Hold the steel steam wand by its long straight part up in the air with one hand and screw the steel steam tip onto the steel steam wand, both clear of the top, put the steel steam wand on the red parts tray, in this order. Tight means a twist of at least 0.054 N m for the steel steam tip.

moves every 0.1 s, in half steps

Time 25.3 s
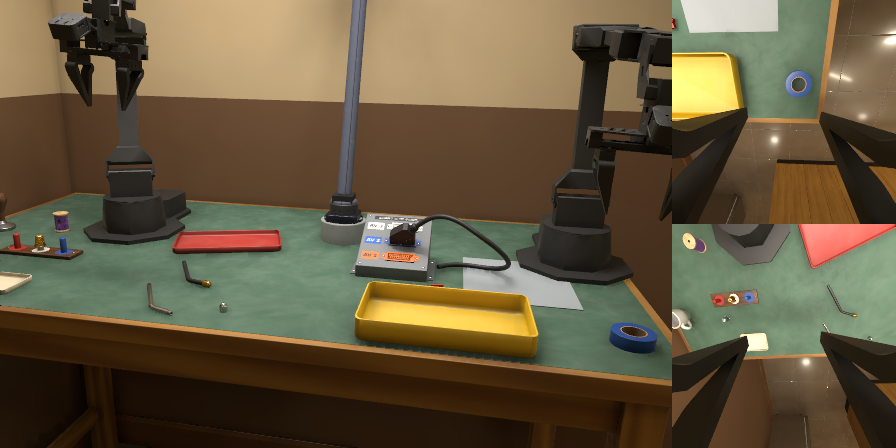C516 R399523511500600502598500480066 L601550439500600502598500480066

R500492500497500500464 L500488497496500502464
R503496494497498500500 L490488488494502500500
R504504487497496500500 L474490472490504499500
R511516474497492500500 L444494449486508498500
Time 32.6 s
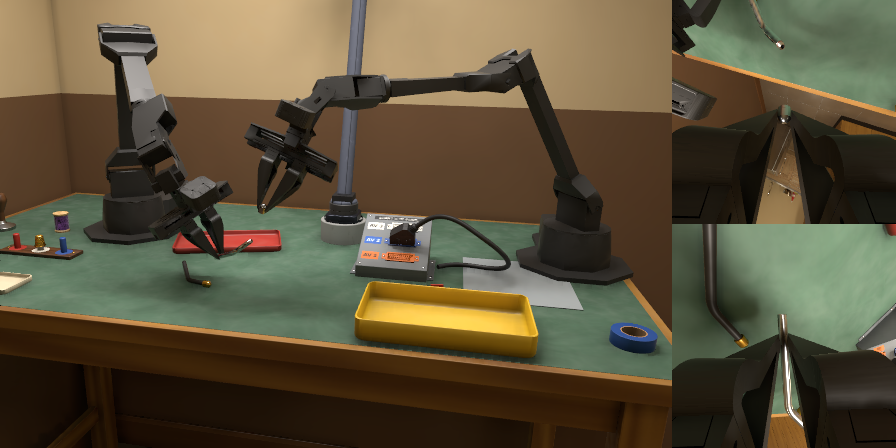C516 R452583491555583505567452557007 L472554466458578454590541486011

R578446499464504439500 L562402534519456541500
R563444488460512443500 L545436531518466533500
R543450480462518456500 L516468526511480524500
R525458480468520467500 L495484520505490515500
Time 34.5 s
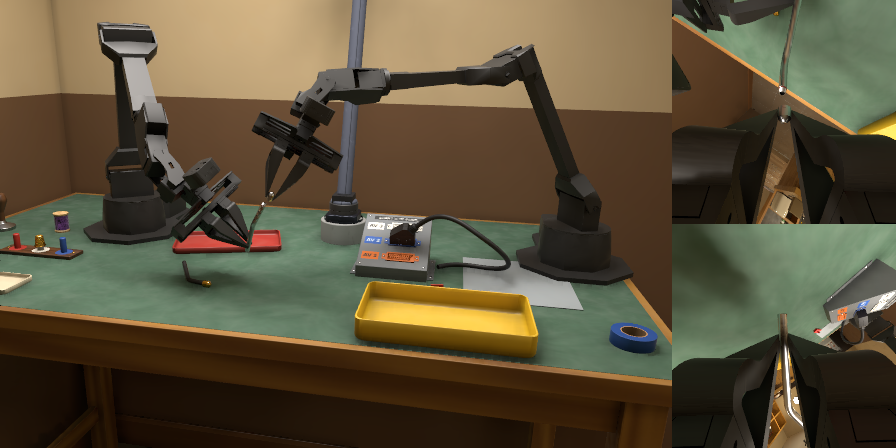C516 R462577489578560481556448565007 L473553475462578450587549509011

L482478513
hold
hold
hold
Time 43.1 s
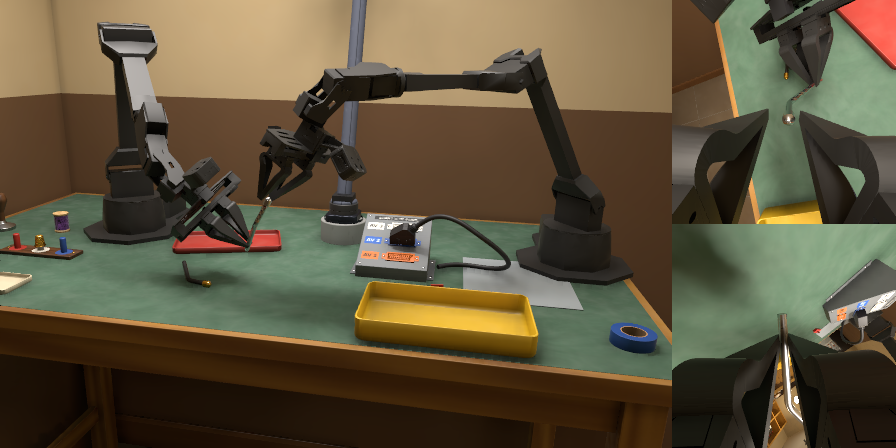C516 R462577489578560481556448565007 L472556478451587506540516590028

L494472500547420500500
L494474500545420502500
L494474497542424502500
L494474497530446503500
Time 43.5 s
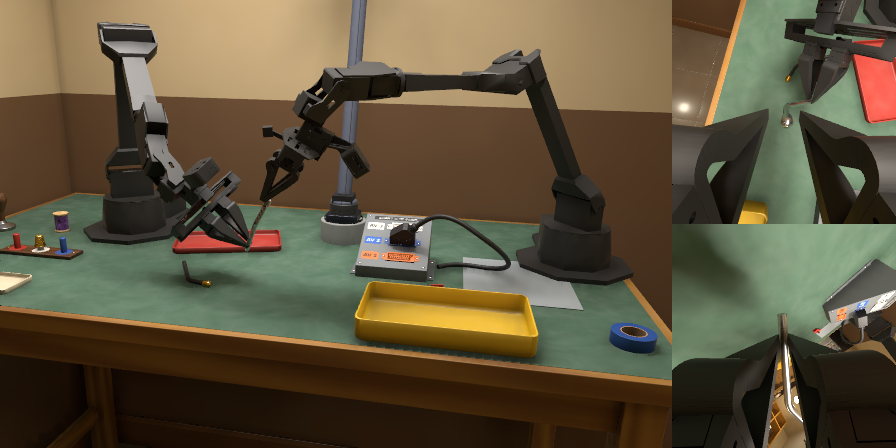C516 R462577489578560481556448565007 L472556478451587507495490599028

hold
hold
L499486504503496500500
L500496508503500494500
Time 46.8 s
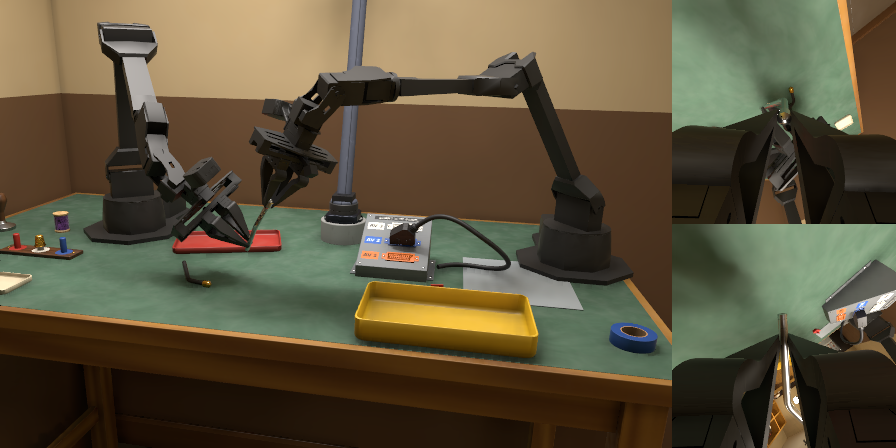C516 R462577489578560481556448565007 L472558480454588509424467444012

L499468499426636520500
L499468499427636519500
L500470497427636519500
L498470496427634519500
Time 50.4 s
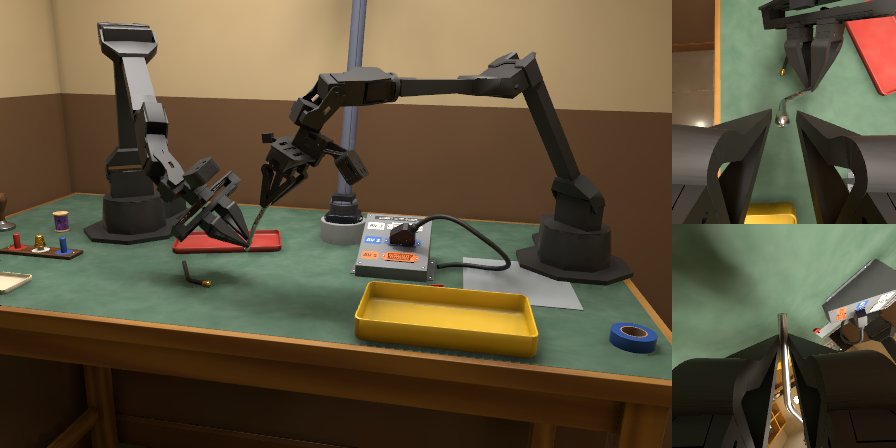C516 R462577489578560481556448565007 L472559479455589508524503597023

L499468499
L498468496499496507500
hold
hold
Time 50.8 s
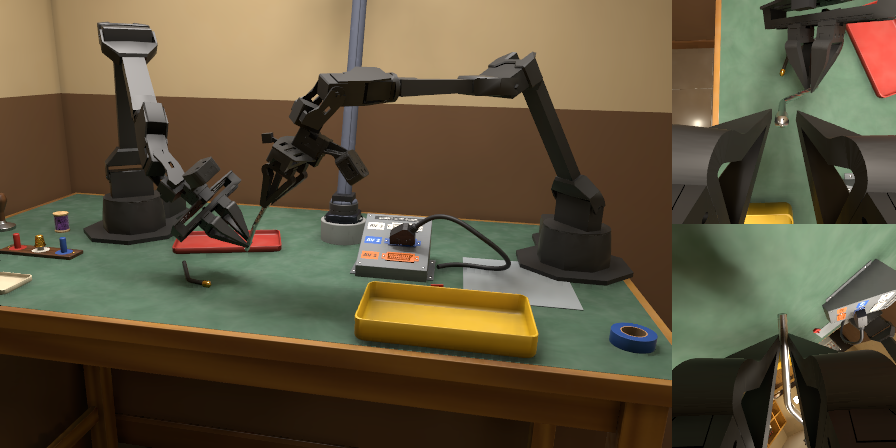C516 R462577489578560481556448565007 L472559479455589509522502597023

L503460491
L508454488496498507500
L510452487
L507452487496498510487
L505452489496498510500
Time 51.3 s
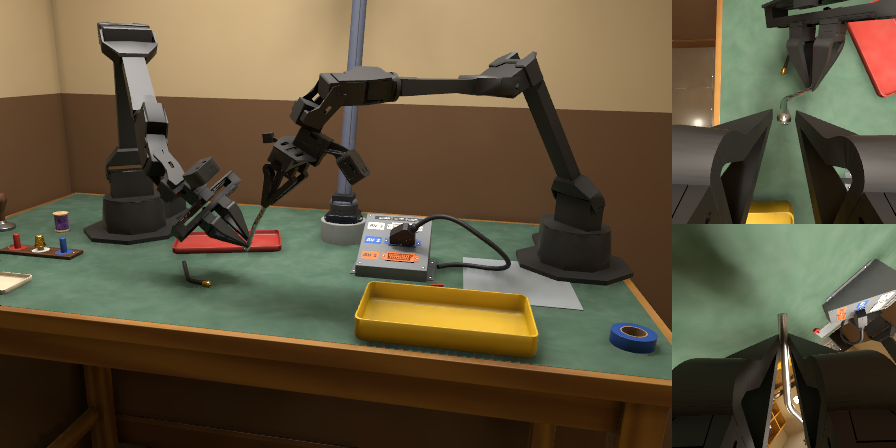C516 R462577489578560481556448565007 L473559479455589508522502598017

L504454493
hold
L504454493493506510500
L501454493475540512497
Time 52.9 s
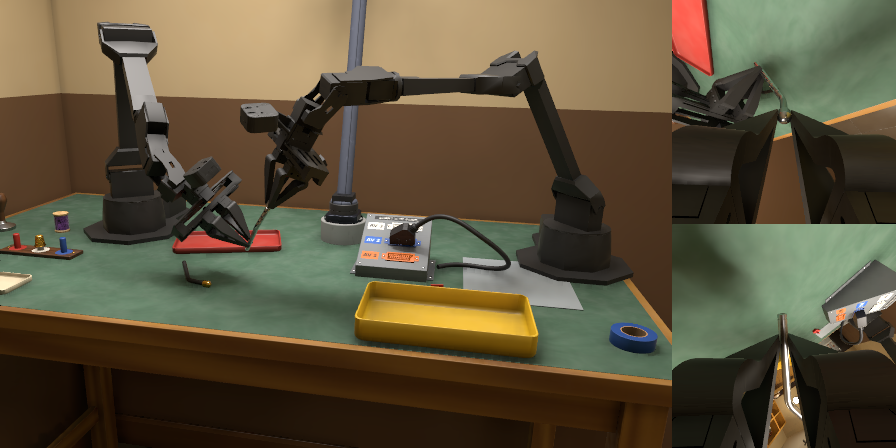C516 R462577489578560481556448565007 L472558478454588508542529414012

L497458500430628519500
L497460500430626519500
L497460500430626519500
L497460497428626520500
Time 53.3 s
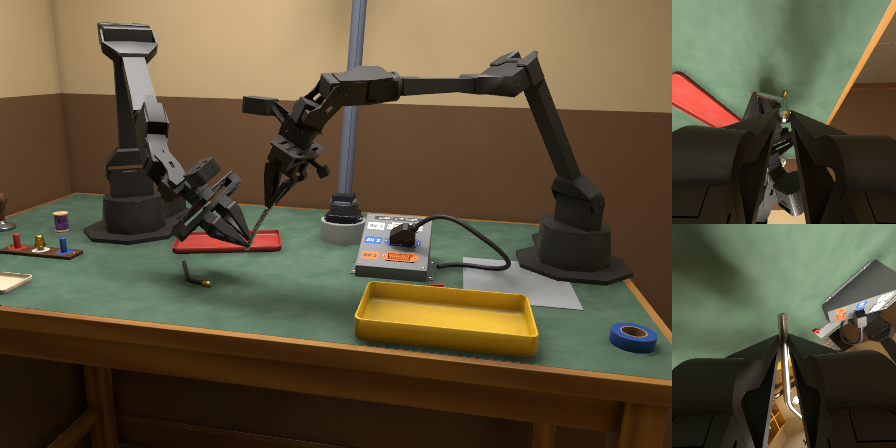C516 R462577489578560481556448565007 L472558479454588509469493405012

L497460497428626520500
L497460497428626520500
L498462496428626520500
L498462496428626520500
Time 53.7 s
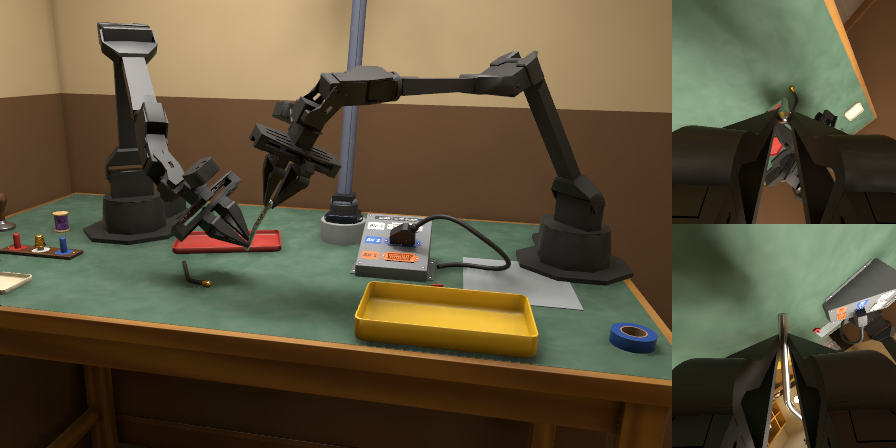C516 R462577489578560480556448564007 L472558479454588509417461460012

L500462494430626519500
L500462494428626517500
L500462494428626517500
L500462494430626519500
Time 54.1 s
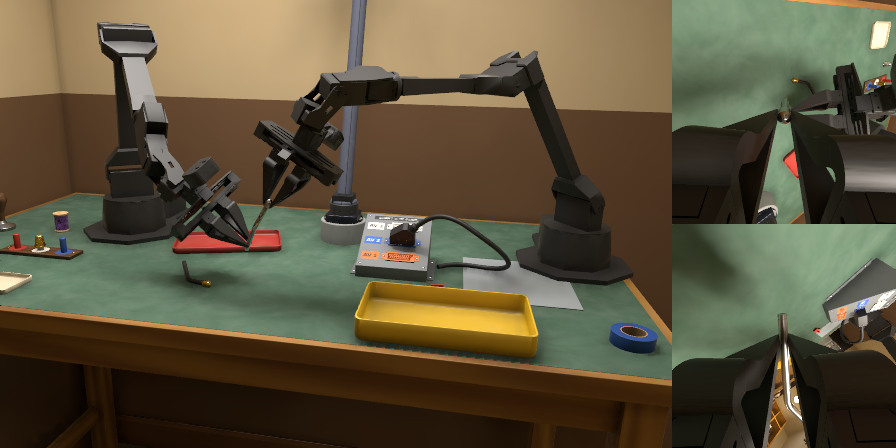C516 R461577489578560480556448565007 L473559479455589509420455541012

L498460493433620519511
L497460494451586517500
L497460494471546513500
hold
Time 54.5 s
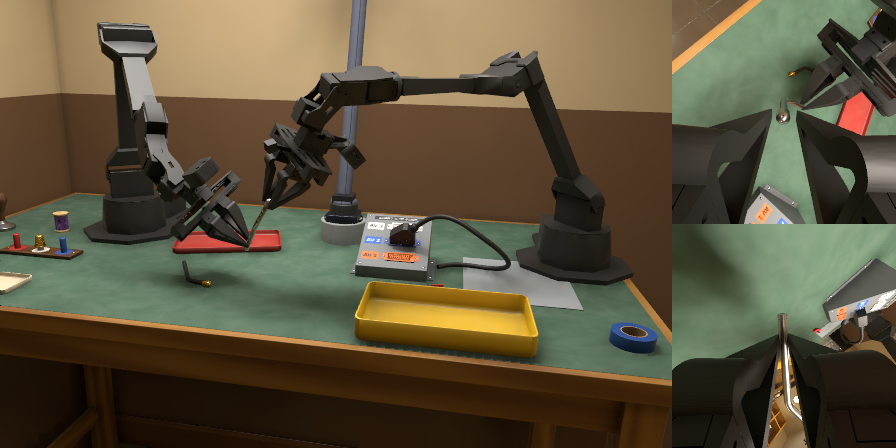C516 R461577489578560480556448565007 L473559479455589509452468581023

L497460494497498509500
L497460497520458505500
L497460497544414500500
L497460497562382498500
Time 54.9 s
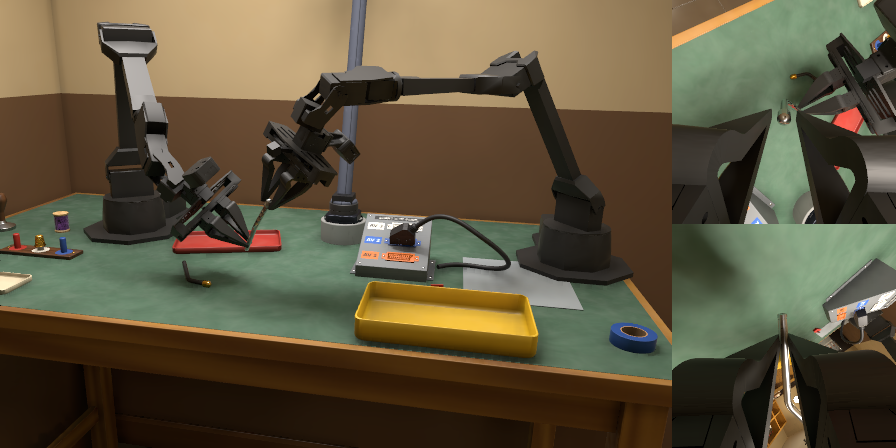C516 R461577489578560480556448565007 L473559479455589509431459559023

L496460496569368497500
L496460496569364497500
L496460496571364495500
L494460494571364495500
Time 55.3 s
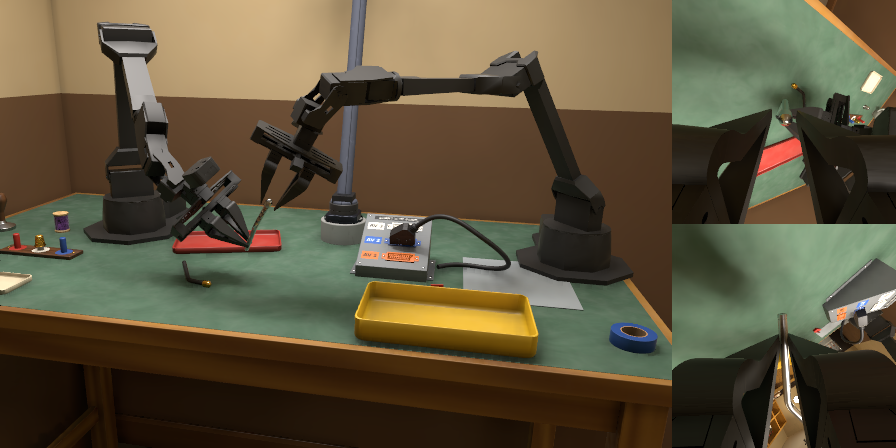C516 R461577489578560481556448565007 L473558479454589509413457476023

L494460494569364497500
L494460494571364498500
L493460493571364498500
L496460493571364498500
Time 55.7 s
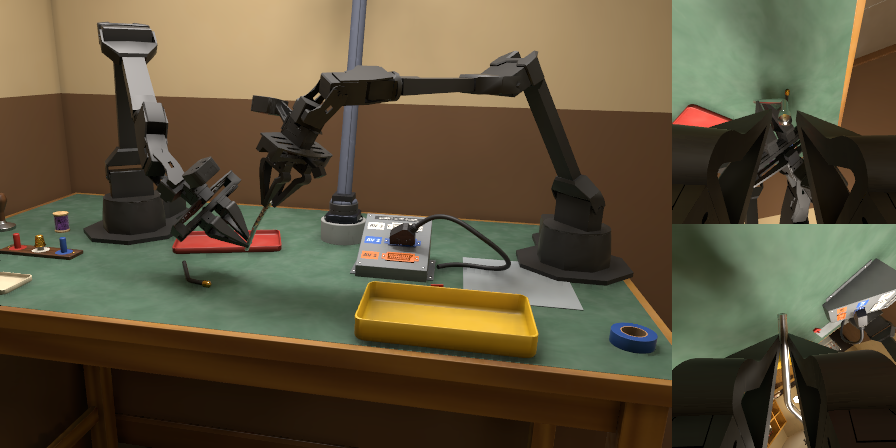C516 R461577489578560481556448565007 L472558479453588508460487409023

L497462494571364495500
L497462492571364495500
L497462492571364495500
L497462492569364497500
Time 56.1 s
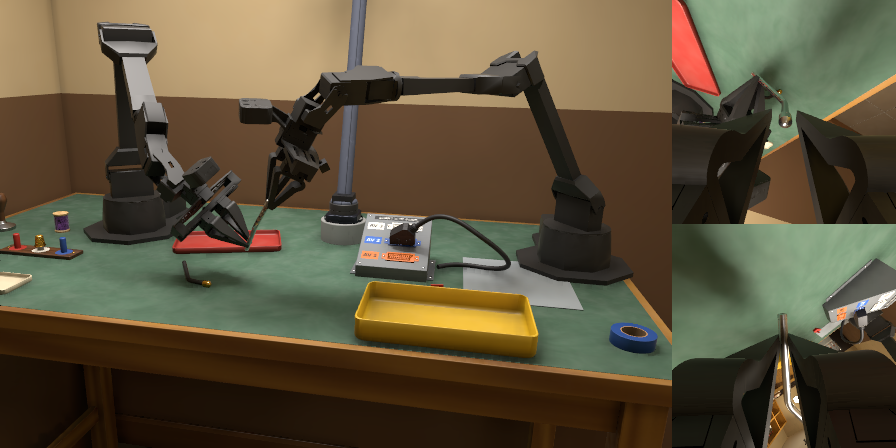C516 R461577489578560481556448565007 L472558479454588508537527411023

L497462492569364497500
L497462492569364497500
L498462493569364497500
L500462494571364495500
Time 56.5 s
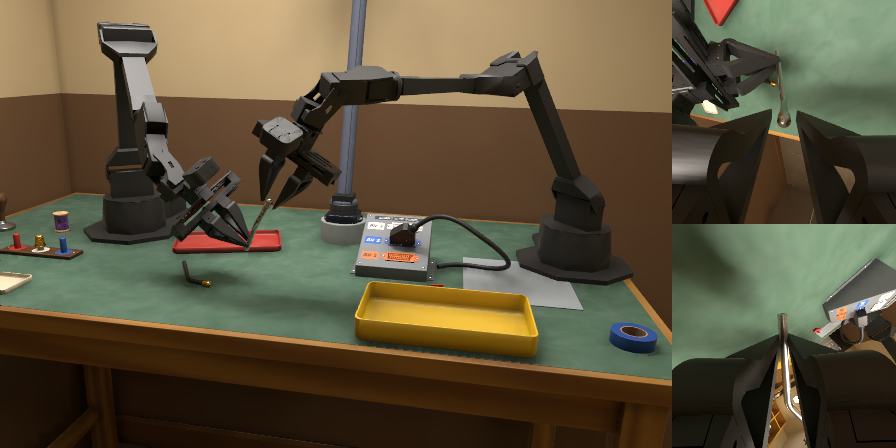C516 R461577489578560481556448565007 L472558478454588507586547480023

L500462494571364495500
L501462496571364495500
L498462496569364497500
L498462496569364497500
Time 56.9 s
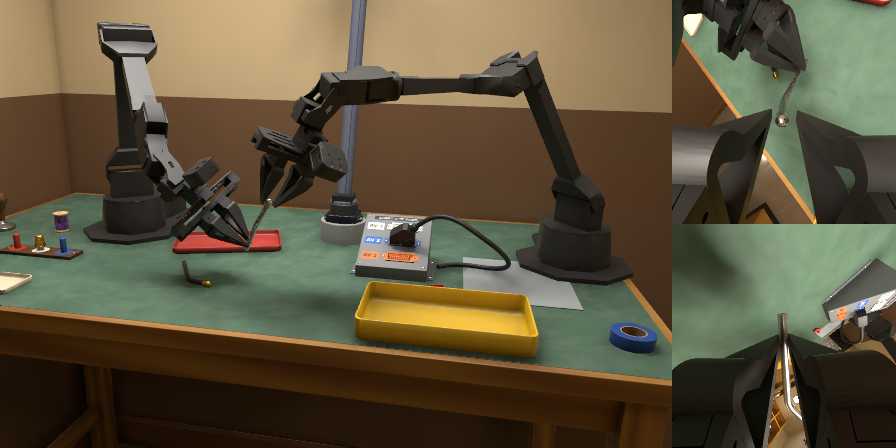C516 R461577489578560481556448565007 L473558479455589508571531564023

L498462496566370497500
L500462497547408500500
L500462497524448504500
hold
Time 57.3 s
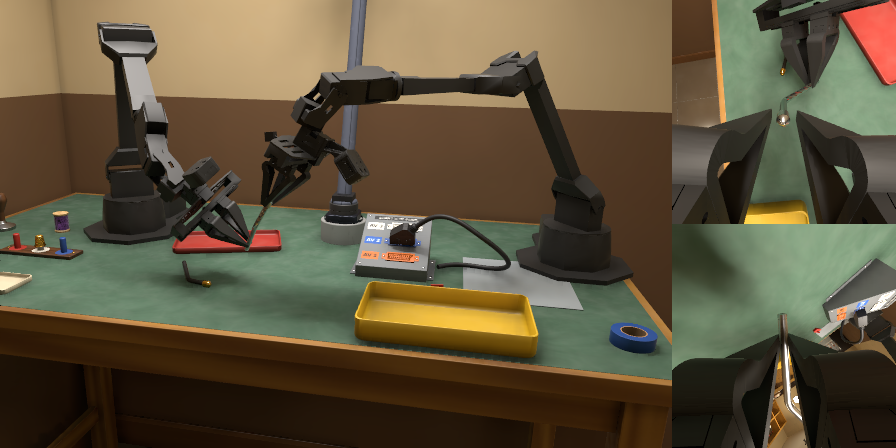C516 R461577489578560481556448565007 L473558479455589508531508595023

hold
L503458494499498510500
L507454493
L507452493499500513500
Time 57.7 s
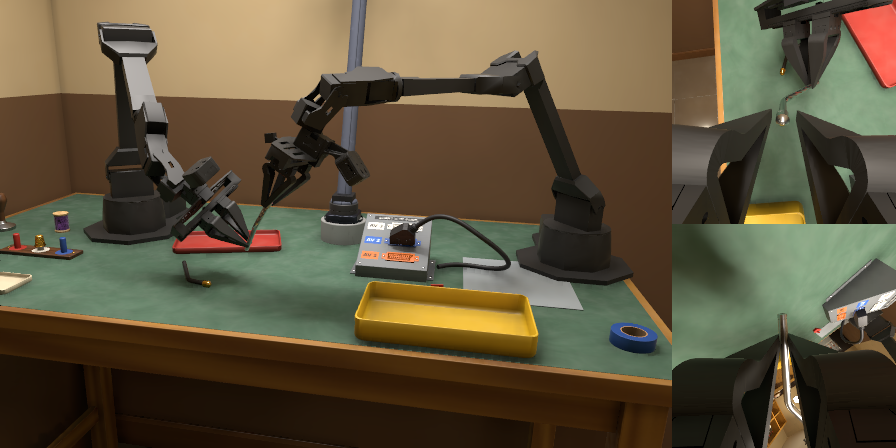C516 R461577489578560481556448565007 L473559479455589508530507595023

L505448491497498511487
L504450493497498511500
L503454494
hold
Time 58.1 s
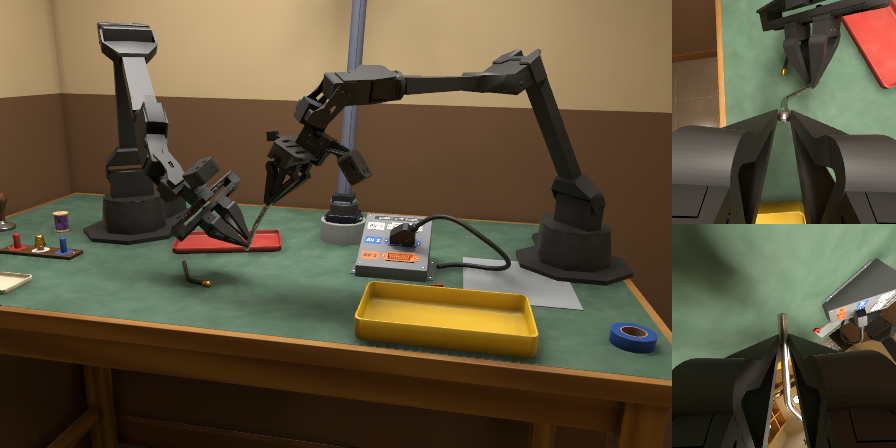C516 R462577489578560481556448565007 L473558478453588508530507595012

L503454494493506510500
L500456494473542513497
L500456494449584515500
L498456493433616519500
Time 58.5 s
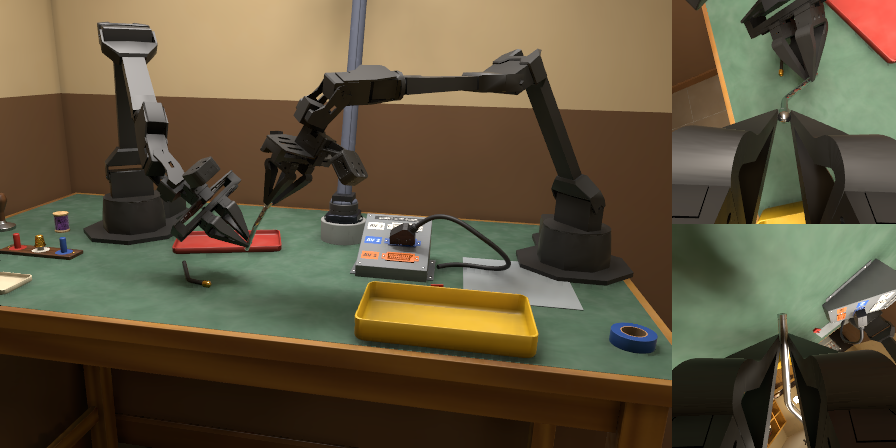C516 R462577489578560481556448565007 L473558478453588508555522580012

L497456494426628520500
L497456494423632520500
L496458493421634522500
L494458494421634522500
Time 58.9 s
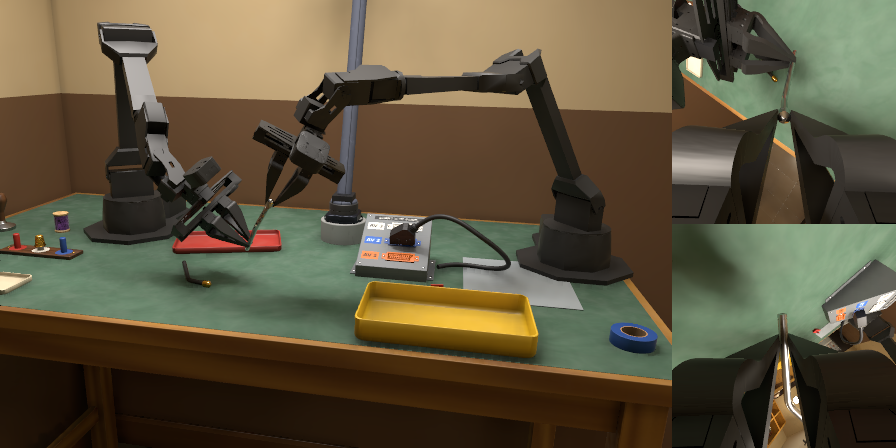C516 R462577489578560481556448565007 L473558478453588508588547505012

L494458494421634522500
L496458496423632520500
L496460496423632520500
L496460496423634520500
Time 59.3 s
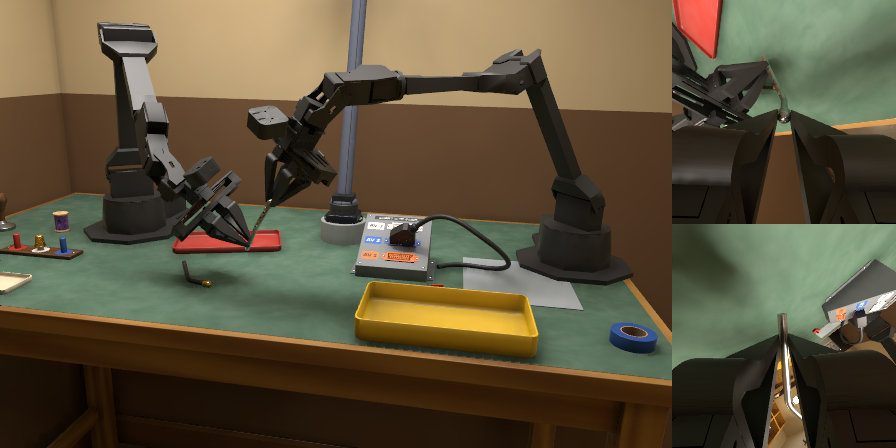C516 R462577489578560481556448565007 L473558478452587508556538426012

L496462496421634522500
L496462496421634522500
L496462496421632522500
L496462496423632520500
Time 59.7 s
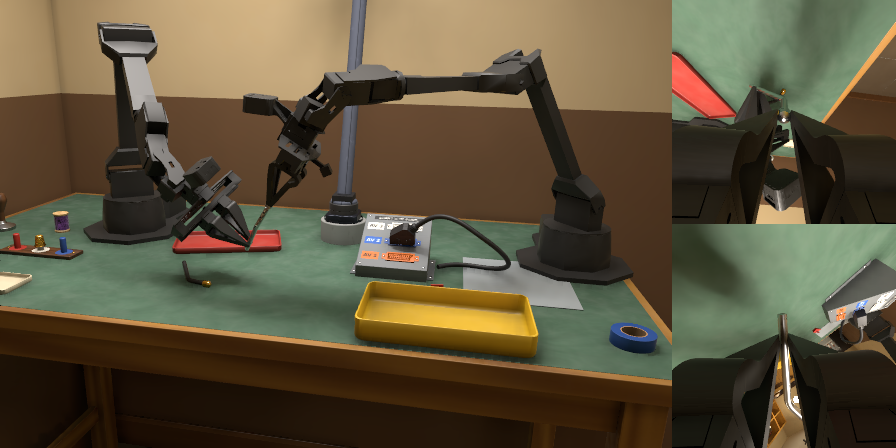C516 R462577489578560481556448565007 L473558479452587509481500402012

L497462497423632520500
L498464496423634520500
L497464494421634522500
L497464494421634522500
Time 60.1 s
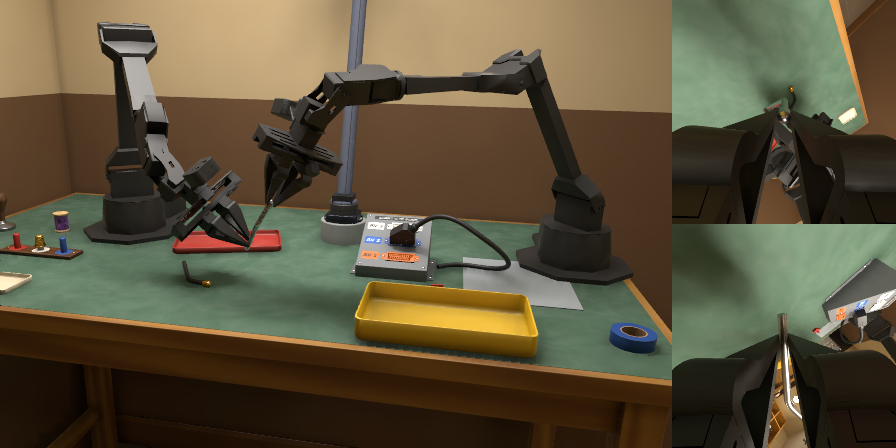C516 R462577489578560481556448565007 L473558479453588510421462452012

L497464494423632520500
L498466493423632520500
L498466493423632520500
L496466493421634522500
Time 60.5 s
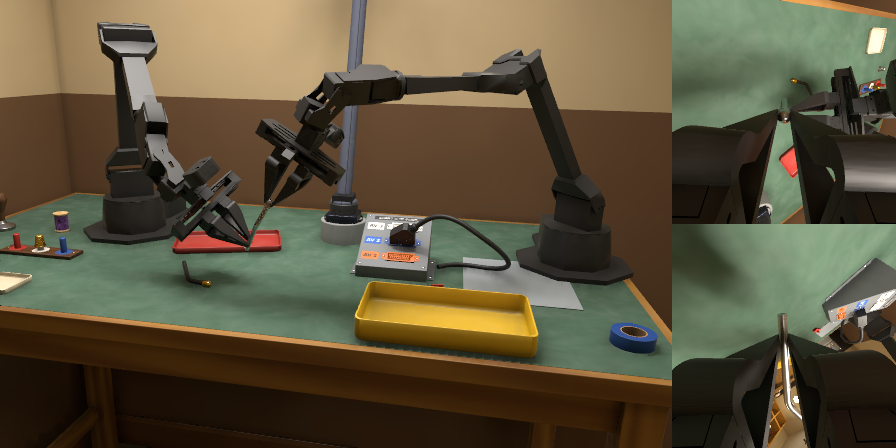C516 R462577489578560480556448565007 L473558479453588510420453537012

L496466493426628520511
L496466493445590517500
L496466493469548512500
hold
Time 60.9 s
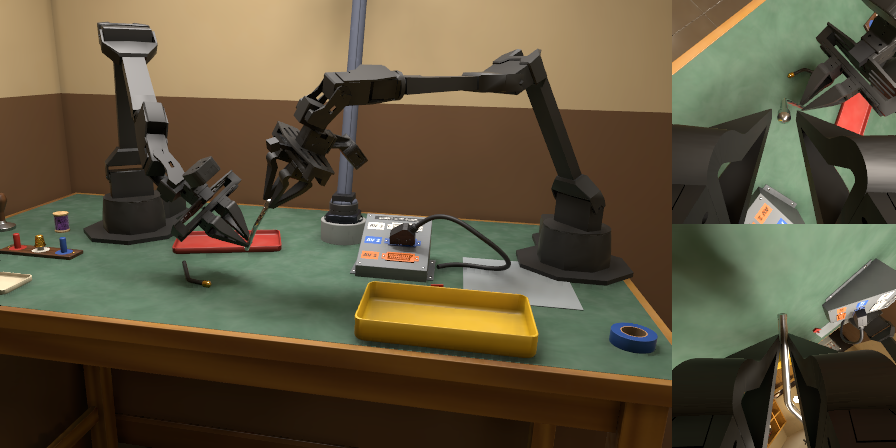C516 R462577489578560481556448565007 L473558479453588509452466581023

L494464494497498509500
L494464494520458505500
L493464496544416500500
L493464496564382497500
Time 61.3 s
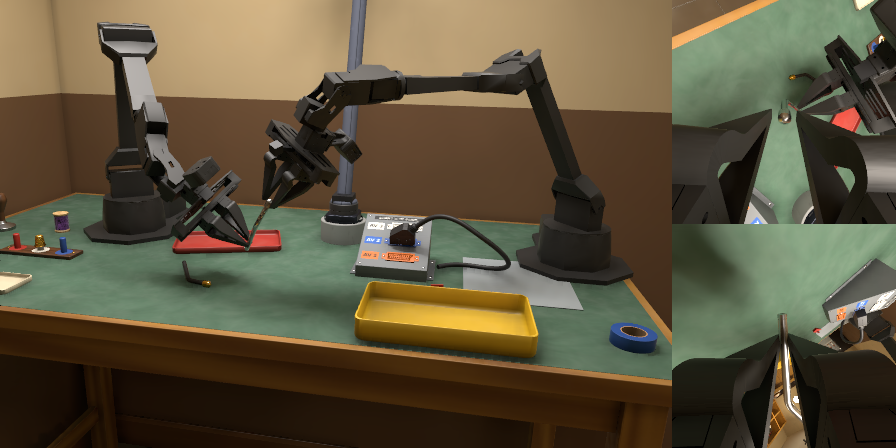C516 R462577489578560481556448565007 L473558479453588509432457559023

L494464497571370495500
L493462496573366495500
L493462496573366495500
L491462495573366495500
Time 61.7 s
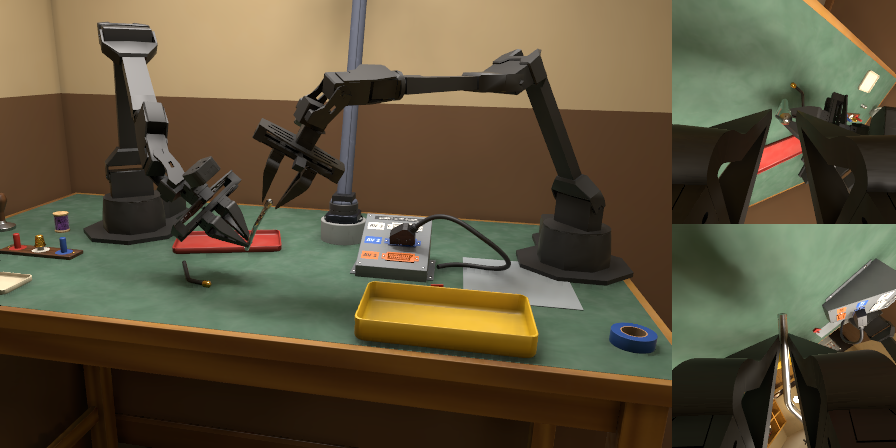C516 R462577489578560481556448565007 L473558479453588510414456475023

L493462493572366497500
L493462493573364495500
L493464493573364495500
L494464492573364495500
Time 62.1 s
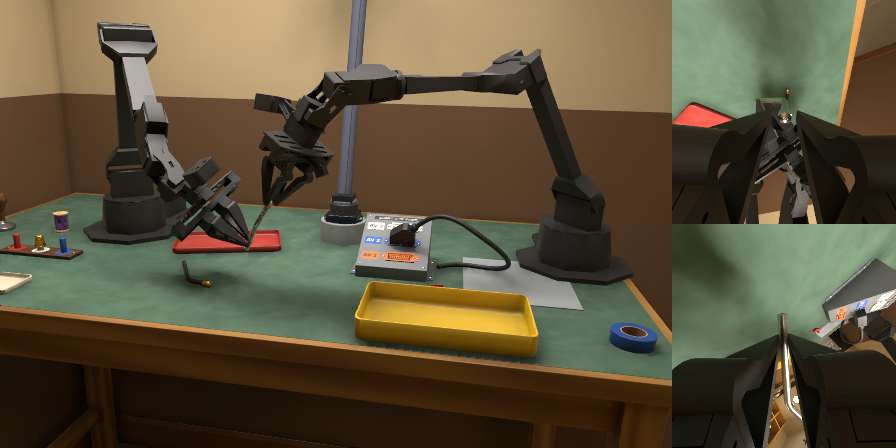C516 R462577489578560481556448565007 L473557479452587509460488409023

L494464492573364495500
L496464490572364494500
L496466490572366494500
L496466490571366495500
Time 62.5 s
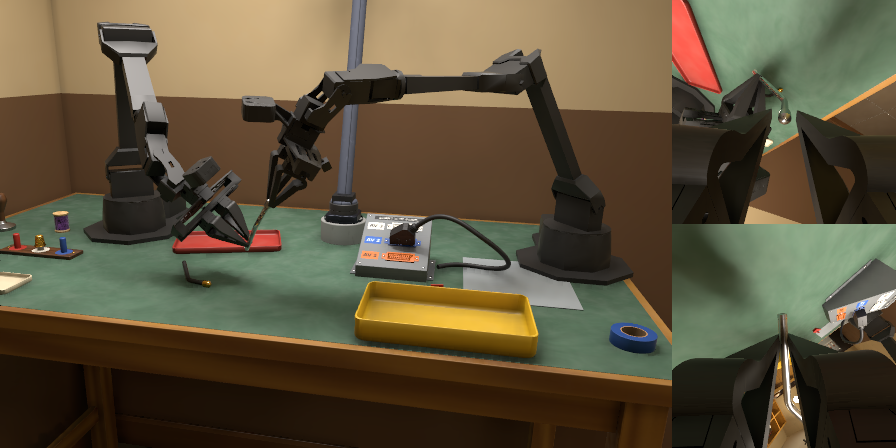C516 R462577489578560481556448565007 L473557479452587509536529411023

L497466492571366495500
L497468492572364494500
L498468493572364494500
L500468494573364495500
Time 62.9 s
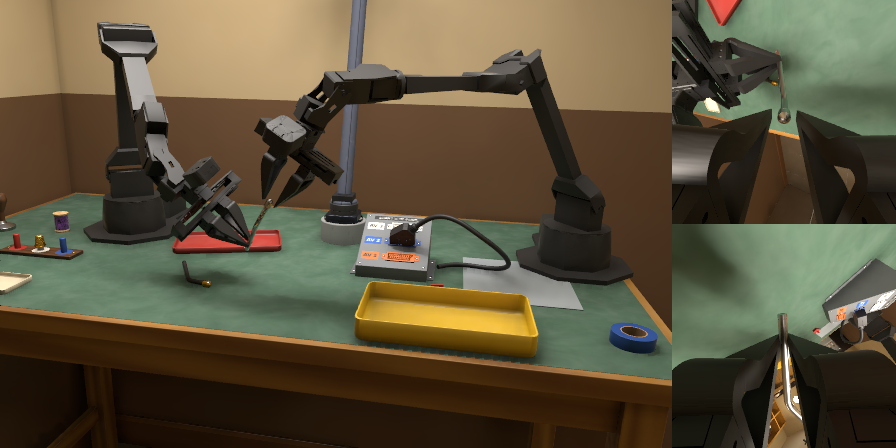C516 R462577489578560481556448565007 L473557478453588508586548481023

L498468496573366495500
L498468496573366495500
L500468497573366495500
L500468497575364494500
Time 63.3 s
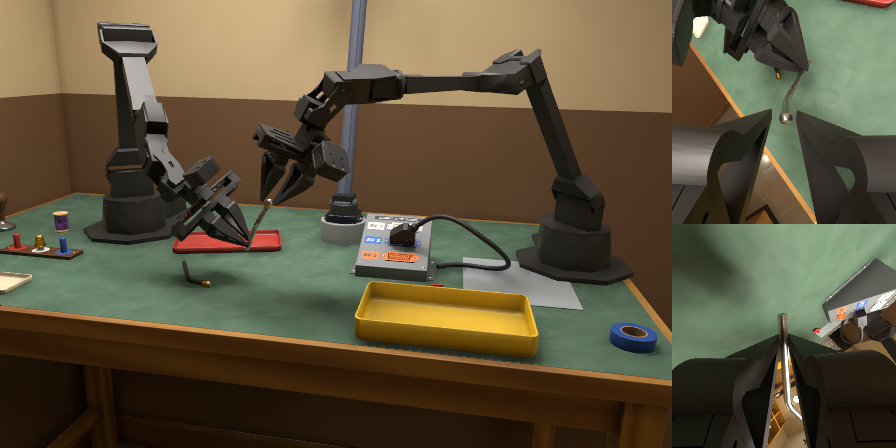C516 R462577489578560481556448565007 L473557478452588508570532564023

L500468497569372494500
L500468497549408497500
L500468497526450502500
hold
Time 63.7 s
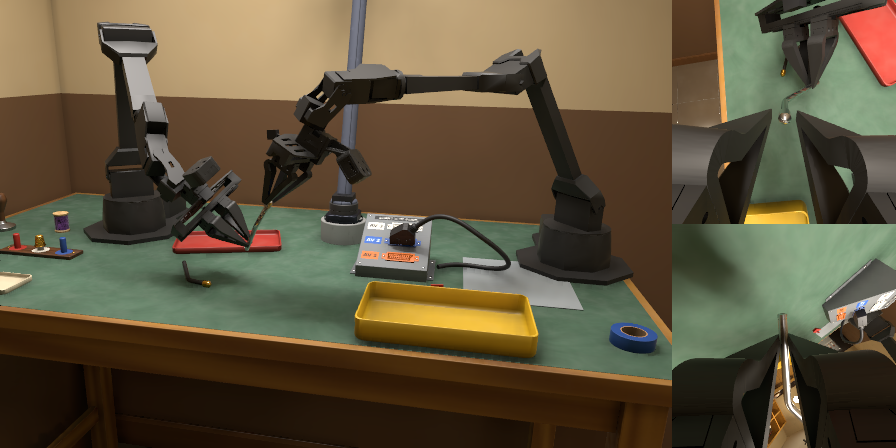C516 R462577489578560481556448565007 L473558478453588508531508595023

hold
L498466496
L501466496500498508500
hold
L503466494500498508487
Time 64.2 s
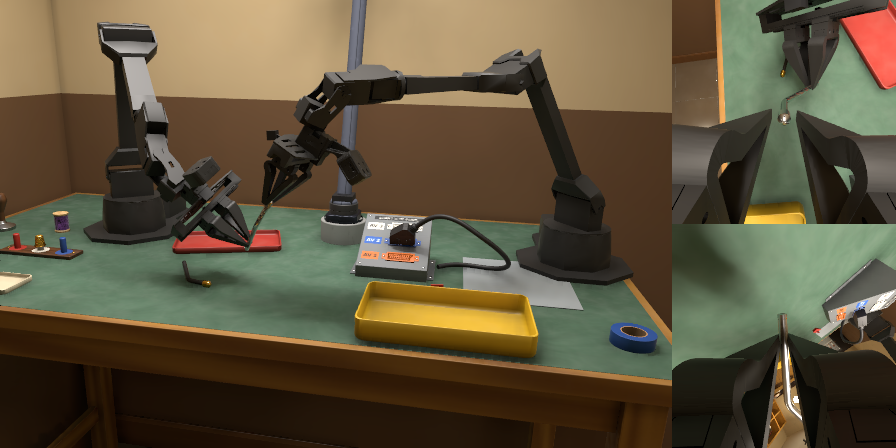C516 R462577489578560481556448565007 L473558479453588509530507595022

hold
hold
hold
L501460493492506509500
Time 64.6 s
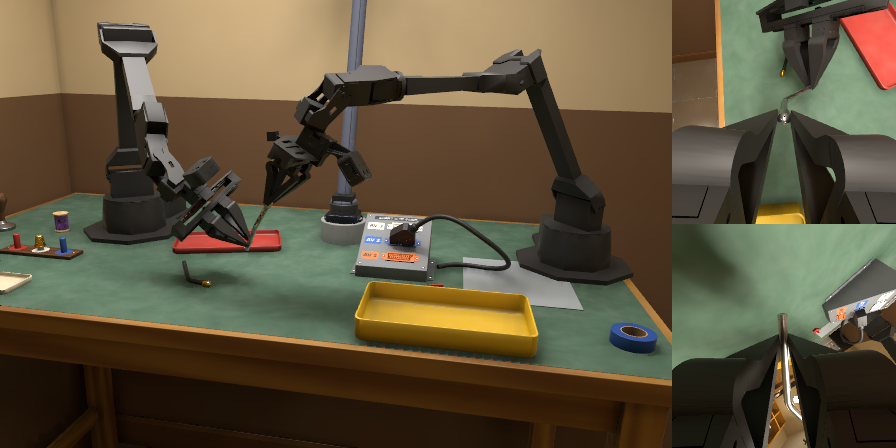C516 R462577489578560481556448565007 L473558479453588509530506595012

L501462493472542512497
L500462492448582517500
L500462492431614520500
L498462493423628520500
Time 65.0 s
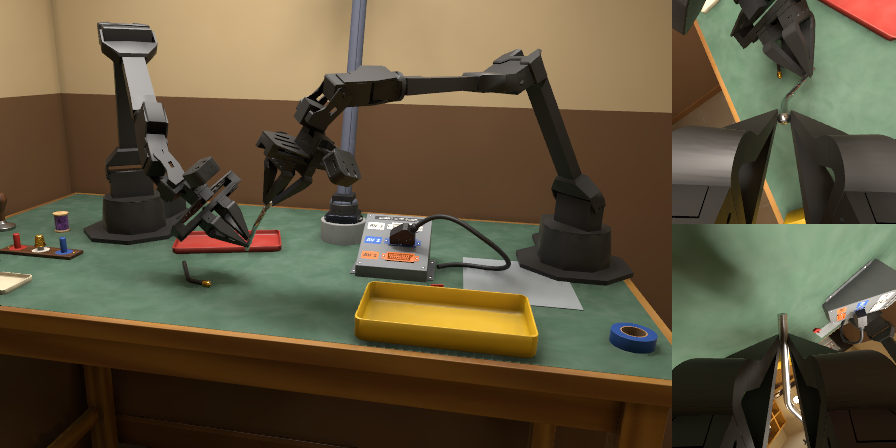C516 R462577489578560481556448565007 L473558478452587509568531566012

L498462493421632519500
L498462493421632519500
L497462494421632519500
L497462494421632522500
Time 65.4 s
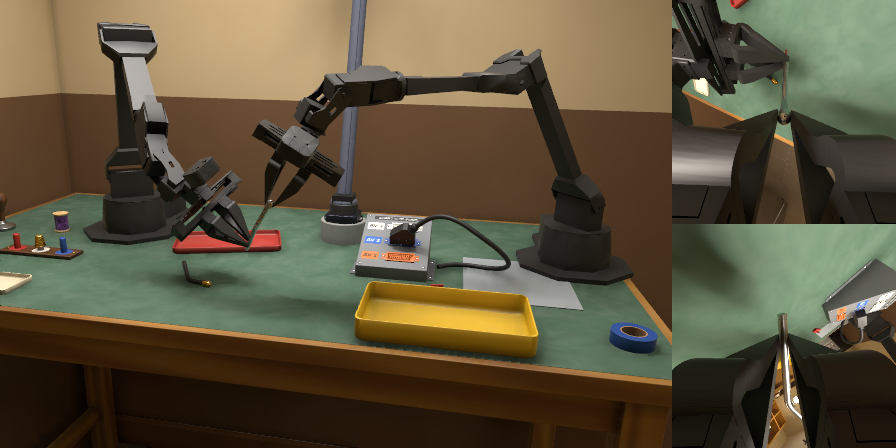C516 R462577489578560481556448565007 L473558478452587509586549484012

L496464496421632522500
L496464496421632522500
L496466496423632520500
L496466499423632520500
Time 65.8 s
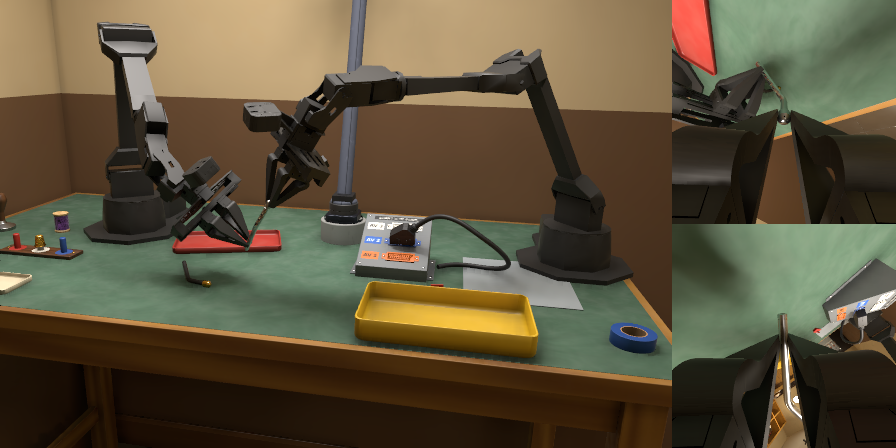C516 R462577489578560481556448565007 L472558478451587509539531413012

L496466499423632520500
L496466499423632520500
L497466497423632520500
L497466497423632520500
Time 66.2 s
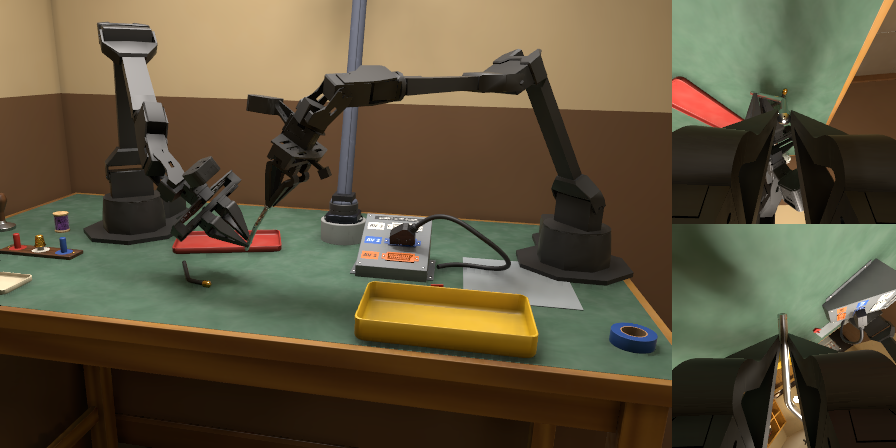C516 R462577489578560481556448565007 L473558479452587510464490407012

L497468497423632520500
L497468497421634522500
L497468497421634522500
L498468496423632520500
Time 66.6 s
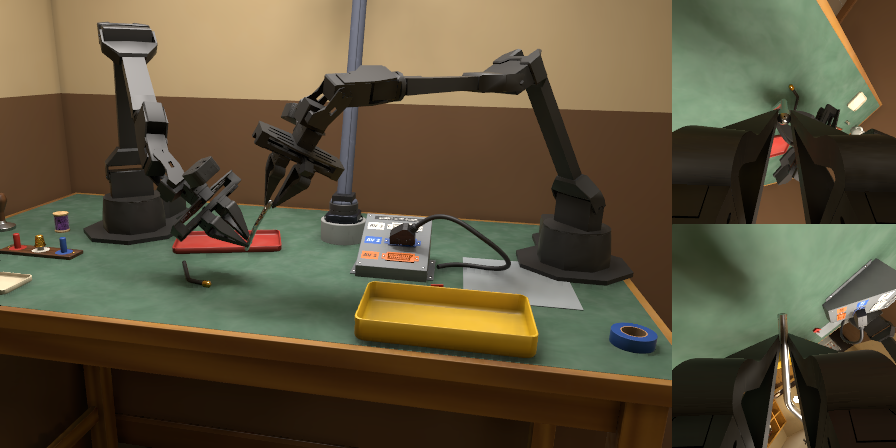C516 R462577489578560480556448565007 L473558479452587510415456472012

L498470496423632520500
L498470496423632520500
L500470494423632520500
L500470494427624519511
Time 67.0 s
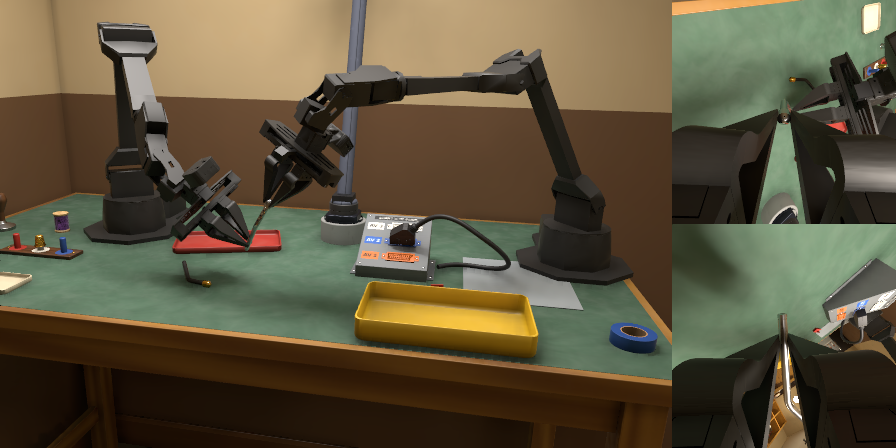C516 R462577489578560480556448565007 L473558479452587510430456556013

L498470496447588516500
L498470496469548512500
hold
L498468496497498506500
